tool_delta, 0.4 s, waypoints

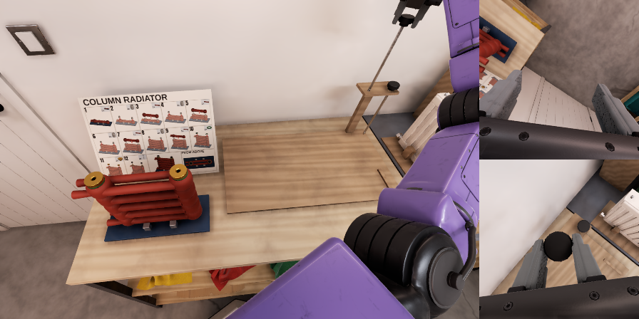R 435 227 648, 29 85 43, 83 0 -56, 35. L -540 234 74, 0 100 0, -84 0 -54, 94. Base. Head -33 52. Camera 695, 0 78 62, 100 0 0

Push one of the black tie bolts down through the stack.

R478462440500501499489 L500501501 B500500500 E501500
